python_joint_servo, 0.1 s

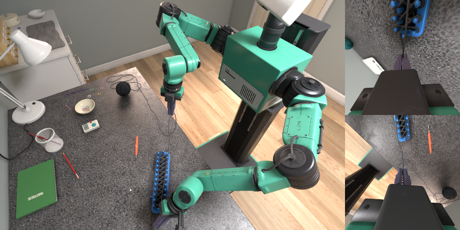R joints 116 43 -105 128 103 -81 39, 399 -84 219, 6 -1 -100, 67 -74 5, 2. L joints 87 41 -123 83 53 -35 -43, 639 231 49, 55 -1 -84, -77 40 -50, 2. Torso joints 728. Camera 642 366 829, -31 -55 -78, -87 50 -1
right.servo_j([2.017, 0.754, -1.831, 2.229, 1.798, -1.420, 0.680])
right.gripper.move(0.002)
left.servo_j([1.522, 0.722, -2.150, 1.449, 0.932, -0.611, -0.759])
left.gripper.move(0.002)
torso.move(0.728)

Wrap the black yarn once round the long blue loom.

right.servo_j([1.953, 0.805, -1.886, 2.288, 1.746, -1.380, 0.719])
right.gripper.move(0.000)
left.servo_j([1.523, 0.853, -2.174, 1.610, 0.794, -0.621, -0.745])
left.gripper.move(0.000)
